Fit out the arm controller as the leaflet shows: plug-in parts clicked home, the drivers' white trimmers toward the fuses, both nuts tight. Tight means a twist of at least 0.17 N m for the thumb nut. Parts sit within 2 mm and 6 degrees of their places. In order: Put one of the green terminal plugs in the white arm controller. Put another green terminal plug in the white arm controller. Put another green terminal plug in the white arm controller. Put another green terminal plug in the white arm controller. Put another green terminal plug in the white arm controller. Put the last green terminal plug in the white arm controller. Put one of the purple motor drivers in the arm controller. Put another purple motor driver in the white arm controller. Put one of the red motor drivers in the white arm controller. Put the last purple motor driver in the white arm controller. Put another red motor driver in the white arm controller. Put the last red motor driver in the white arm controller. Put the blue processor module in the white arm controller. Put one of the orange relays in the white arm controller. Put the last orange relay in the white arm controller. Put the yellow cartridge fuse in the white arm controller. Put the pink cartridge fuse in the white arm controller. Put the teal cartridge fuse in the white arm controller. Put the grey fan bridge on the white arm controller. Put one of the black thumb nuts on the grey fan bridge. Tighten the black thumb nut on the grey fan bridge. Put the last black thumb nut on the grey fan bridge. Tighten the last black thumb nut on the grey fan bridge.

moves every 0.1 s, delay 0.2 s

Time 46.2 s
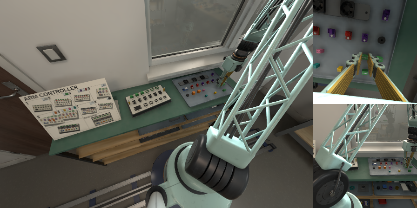C556 R638661413500600500594500535021e603481353

R493455499
R485450498
R468454495499499500500
R454465493
R443479492499499501500
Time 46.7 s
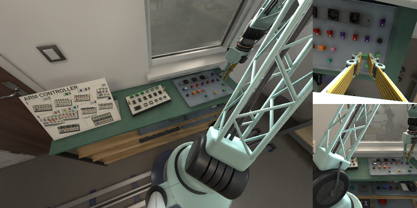C556 R631639412501600501593499535021e592468341

R439489491
R437497491498498502500
R437499490
R437500490499499503500
R437501490500499503500
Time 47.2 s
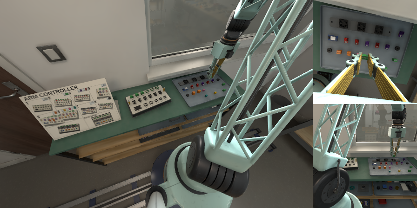C556 R598633407503600500593497537021e572459334

R437501490499498503500
R436501490499498503500
R437501490
R438501490499499503500
R437500490499498503500
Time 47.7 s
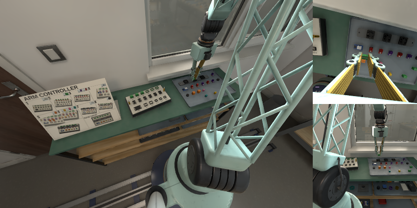C556 R564633402503600501592497539021e554454330

R436500491
R436501490
R437502490499498503500
R437501490
R437501490
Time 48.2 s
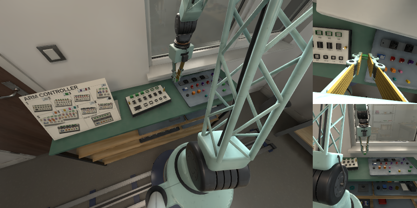C556 R530633397503600500591497542021e536453327

R437502490500499503500
R437504490499498503500
R438508490
R441514491499499504500
R453524493
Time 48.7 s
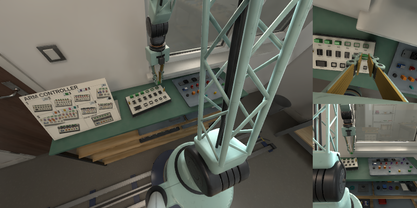C556 R496634391503600500590497544021e519455326

R468531495500499503500
R484530498
R494523499
R500515500
R500508500
